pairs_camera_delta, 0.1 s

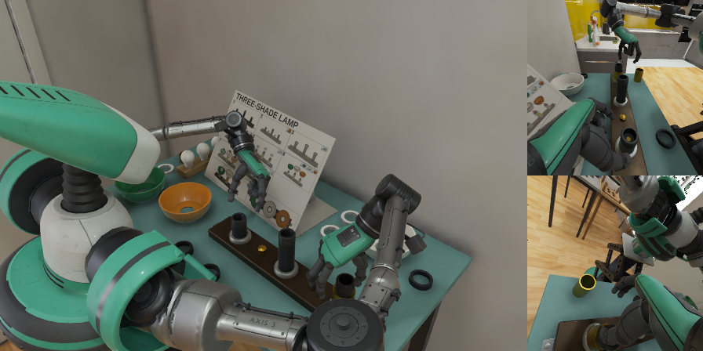R 150 220 862, 2 82 57, -96 16 -21, 65, tips 15 6 125, 24 86 125, 6 87 126, -10 40 66, -22 39 59. L -49 70 1130, -30 95 2, -86 -28 42, 45, tips 15 -6 124, 15 -87 126, 6 -44 74, -10 -40 66, -21 -39 60. Base. Camera 823, -1 -82 -57

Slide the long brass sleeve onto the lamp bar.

R: position x=-21 y=+39 z=-28 rotation rx=-0.2 ry=-0.2 rz=+0.3 grip=-1 thumb thumb_x=+0 thumb_y=+0 thumb_z=+0 index index_x=+0 index_y=+0 index_z=+0 middle middle_x=+0 middle_y=+0 middle_z=+0 ring ring_x=+0 ring_y=+0 ring_z=+0 little little_x=+1 little_y=-1 little_z=+0 | L: position x=+0 y=+0 z=+0 rotation rx=+0.1 ry=+0.0 rz=+0.0 grip=+1 thumb thumb_x=+1 thumb_y=+0 thumb_z=+0 index index_x=+0 index_y=-1 index_z=+0 middle middle_x=+0 middle_y=+0 middle_z=+0 ring ring_x=+0 ring_y=+0 ring_z=+0 little little_x=+0 little_y=-1 little_z=+0 | base forward=+0 left=+0 turn_left=+0.0
